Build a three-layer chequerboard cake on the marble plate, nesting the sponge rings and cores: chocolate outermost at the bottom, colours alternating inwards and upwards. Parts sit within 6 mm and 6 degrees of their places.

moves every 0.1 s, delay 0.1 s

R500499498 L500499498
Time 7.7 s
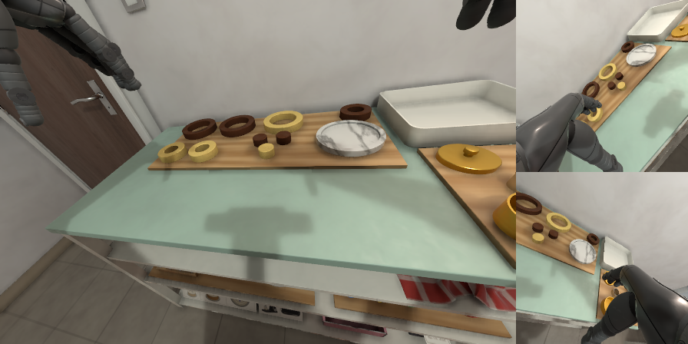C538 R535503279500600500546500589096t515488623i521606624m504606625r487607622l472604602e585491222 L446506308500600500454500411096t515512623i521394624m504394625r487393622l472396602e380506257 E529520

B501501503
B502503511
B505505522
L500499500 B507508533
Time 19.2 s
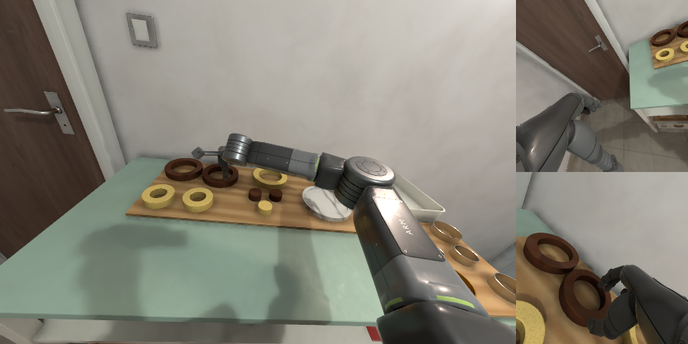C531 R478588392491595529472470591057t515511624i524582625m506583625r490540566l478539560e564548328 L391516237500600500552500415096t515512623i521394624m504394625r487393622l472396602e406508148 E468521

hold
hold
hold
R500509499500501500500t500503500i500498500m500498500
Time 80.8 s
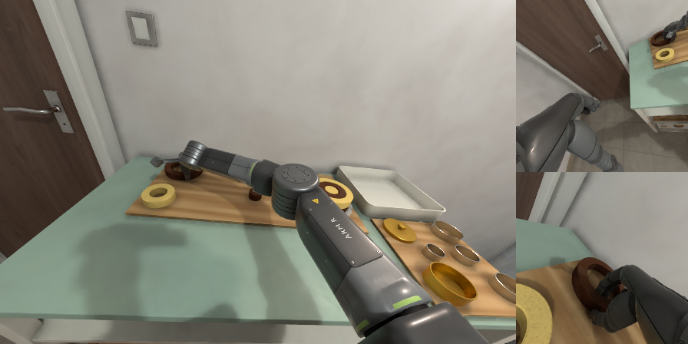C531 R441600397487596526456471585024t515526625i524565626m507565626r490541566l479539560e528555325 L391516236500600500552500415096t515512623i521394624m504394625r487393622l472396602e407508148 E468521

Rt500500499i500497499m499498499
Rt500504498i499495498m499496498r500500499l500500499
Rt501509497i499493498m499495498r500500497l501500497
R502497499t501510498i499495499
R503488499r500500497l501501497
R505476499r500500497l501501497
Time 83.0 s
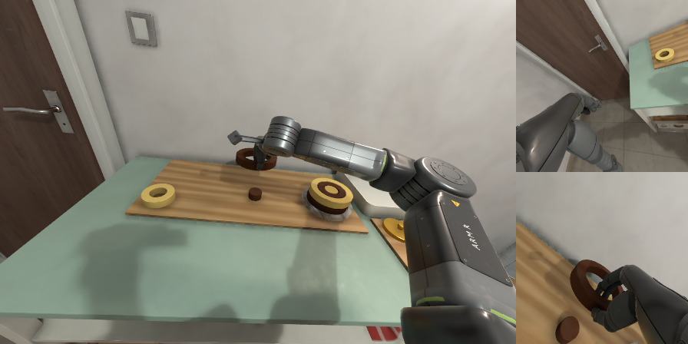C531 R513570379497595530492470595020t515528624i524562625m506563625r490542556l478541551e592541318 L391515236500600500552500415096t515512623i521394624m504394625r487393622l472396602e406508148 E468521

R555497485500510499500
R554498485500510500500
R554499485500510500500
R555501485500509499500
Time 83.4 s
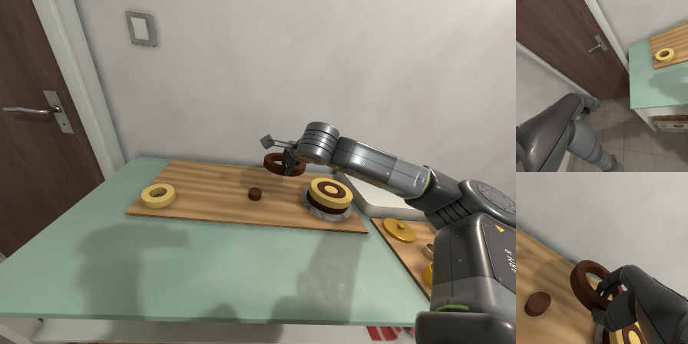C531 R536569373501595530505470595019t515529624i524562625m506563625r490542556l478541551e607547308 L391515236500600500552500415096t515512623i521394624m504394625r487393622l472396602e406508148 E468521

R554502486499508499500
R553503486500507500500
R551506486500506500500
R545508488500505499500
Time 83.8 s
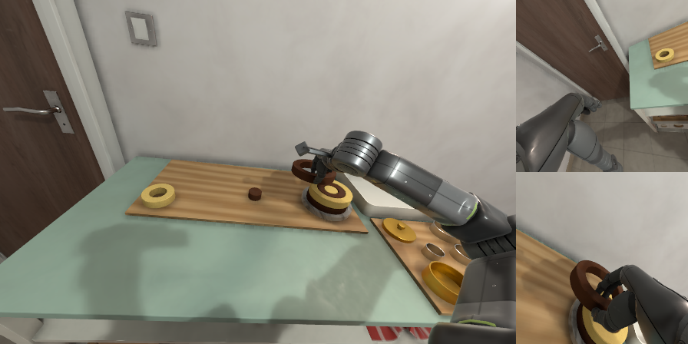C531 R556570367505595529516470594019t515529624i524562625m506563625r490542556l478541551e620555294 L391515236500600500552500415096t515512623i521394624m504394625r487393622l472396602e406508148 E468521

R533511491500504499500e514517473
R521511494e508514481
R509507497500501500500
hold
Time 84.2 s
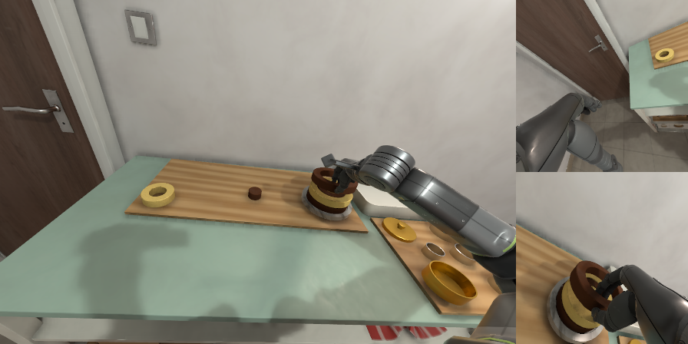C531 R574574362507595529522470593019t515529624i524562625m506563625r490542556l478541551e627562282 L391515236500600500552500415096t515512623i521394624m504394625r487393622l472396602e406507149 E468521

hold
hold
hold
hold
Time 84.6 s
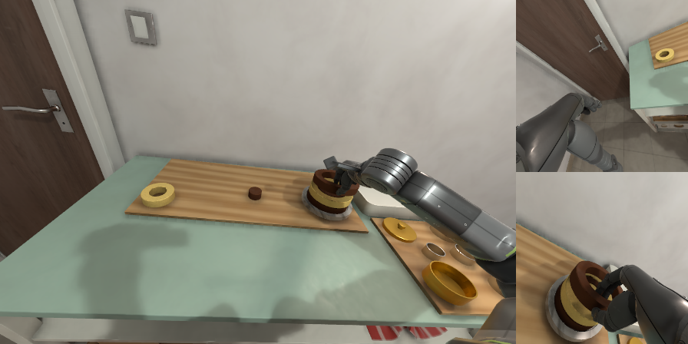C531 R575575362507595529522470593019t515529624i524562625m506563625r490542556l478541551e627562281 L391515236500600500552500415096t515512623i521394624m504394625r487393622l472396602e406507148 E468521

R499499500
R498499500
hold
hold
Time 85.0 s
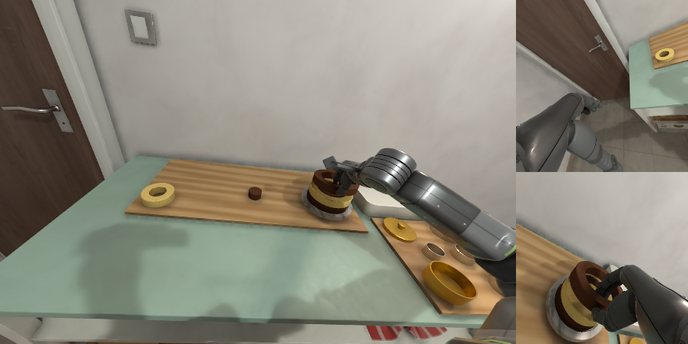C531 R575575362507595529522470593019t515529624i524562625m506563625r490542556l478541551e627562282 L391515236500600500552500415096t515512623i521394624m504394625r487393622l472396602e406507148 E468521

hold
R500502501
R501506502
R501510502
R500511501
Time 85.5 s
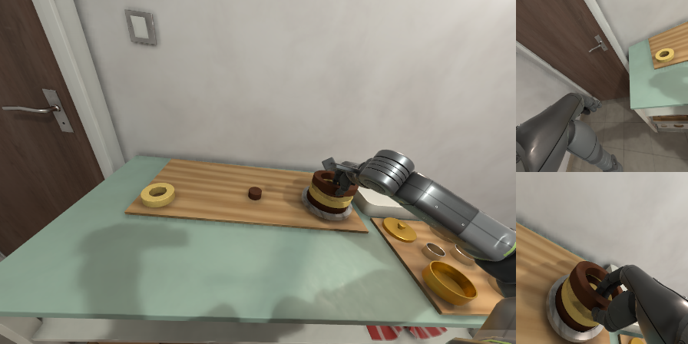C531 R575576363507595529522470593019t515529624i524562625m506563625r490542556l478541551e627562281 L391515236500600500552500415096t515512623i521394624m504394625r487393622l472396602e406507148 E468521

R500509500
R500507499
R499504499t501509498i498493499m500495499r500501499
hold
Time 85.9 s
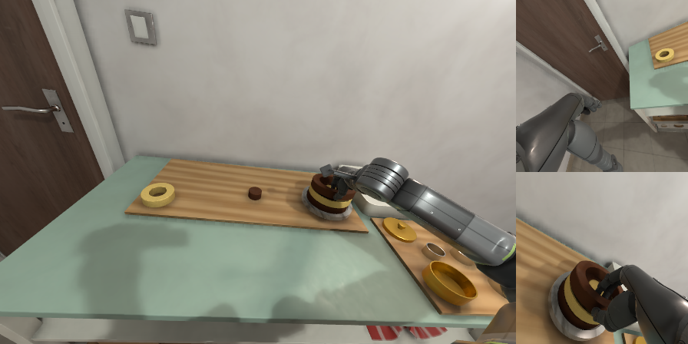C531 R575581363507595529522470593018t515529624i524562625m506563625r490542556l478541551e628562280 L391515236500600500552500415096t515512623i521394624m504394625r487393622l472396602e406507148 E468521

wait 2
R500498500t501508498i500496498m500497499
Rt500503500i500499500m500499500
Rt500499500i500501500m500501500
Rt500499500i500501500m500502500
R499498500t500498500i500502500m500502500
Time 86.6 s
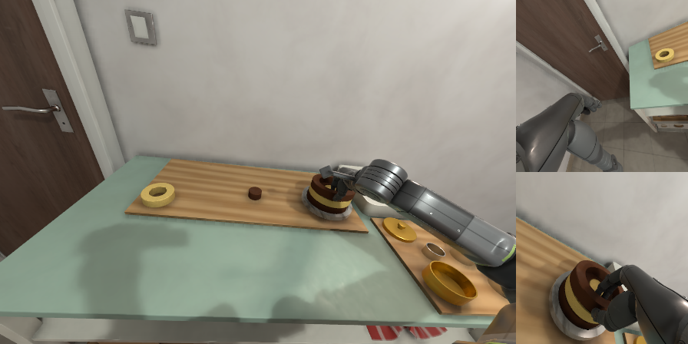C531 R575582363507595529522470593020t515527625i523562626m506562625r490543556l478541551e628562280 L391515236500600500552500415096t515512623i521394624m504394625r487393622l472396602e406507149 E468521

R499496500t500498500i500503500m500503500
R500487499t500495500i500507500m500507500r500499501l500499501
R497479499t500490500i500513500m500512500r500499502l501498503
R481477500499498500500t500485500i500516500m500515500r500498506l501498505
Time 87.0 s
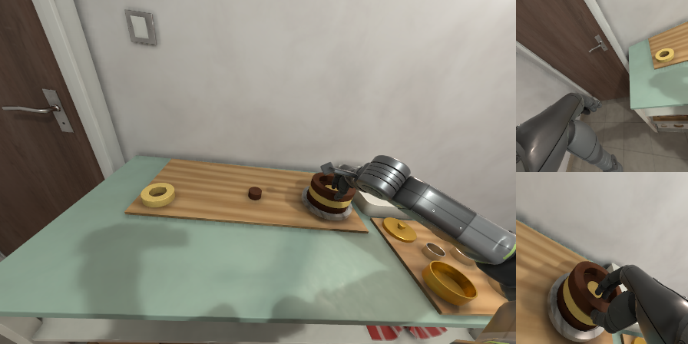C531 R575578363507595529522470593029t514524624i523567626m506567625r490542556l478541551e628562281 L391515236500600500552500415096t515512623i521394624m504394625r487393622l472396602e406507148 E468521

R464479501498496500500t501483500i500518500m500517500r500499504
R452484501498495500500t501482500i500517500m500518500
R447489501498494500500t501483500i500518500m500518500r500498503l500500502
R446493501497492500500t500483499i500516500m500518500r500498503e475477534
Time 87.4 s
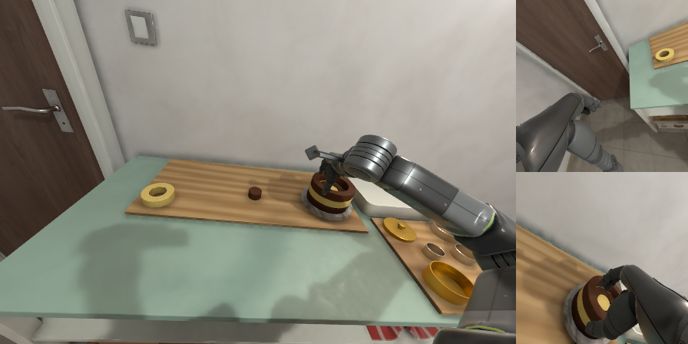C531 R559570363505596528517472595071t515503625i523589626m506589626r490541561l479539556e622556292 L391515236500600500552500415096t515512623i521394624m504394625r487393622l472396602e406507148 E468521

R445495501497491501500t500487498m500514499r500499503l500500502e473475530 Le501497498
R446497501497491501500t500494499i500506499m500508500l500500502e471477528
R446498501497490500500i500504499m500503500r500501501e469481527
R445498501496489500500r500501501l500500502e467481525
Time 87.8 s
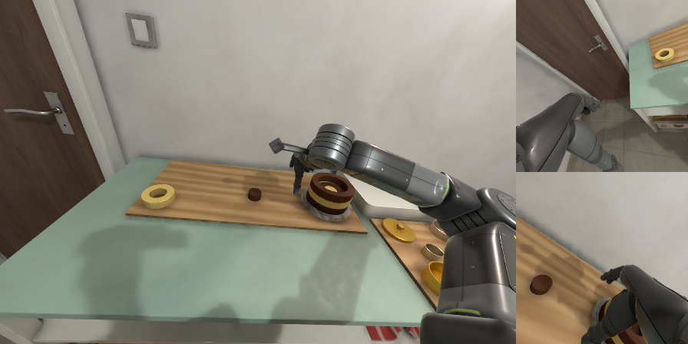C531 R535570364502597523504477597096t515489623i524603625m507605625r490539564l479539558e610547306 L391516237500600500552500415096t515512623i521394624m504394625r487393622l472396602e406507148 E468521

R446499501496489501500r500501501 Le498502501
R446500500496489501500r500500501
R446501500496489500500
R446500501497488500500
